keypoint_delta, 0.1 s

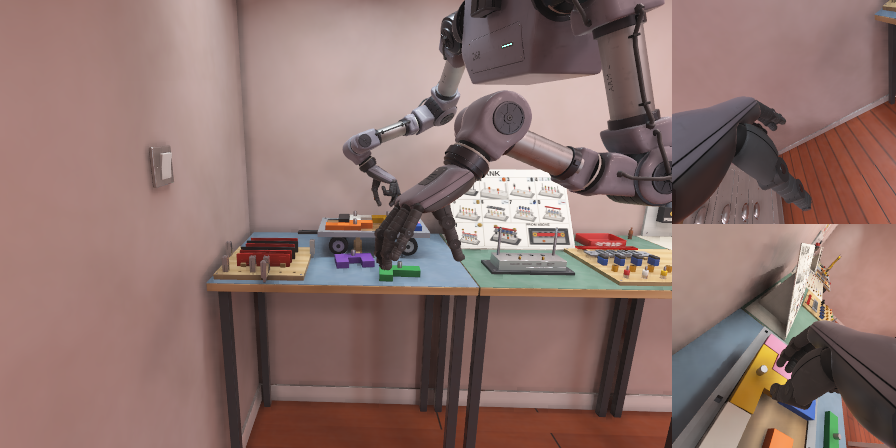R 175 271 1383, 2 100 -4, 100 -3 -4, 25, tips 15 27 124, 22 67 125, 5 67 125, -11 40 66, -27 38 59. L 127 193 565, 3 100 -9, 99 -2 12, 96, tips 15 12 123, 26 -105 124, 5 -106 125, -16 -106 122, -40 -102 103. Base. Camera 415, 0 24 97, 100 0 0

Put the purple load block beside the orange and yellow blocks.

R492493484501500505491501498t500502500i500498499m500498500r500500500l500500500 L500500500 B500500500
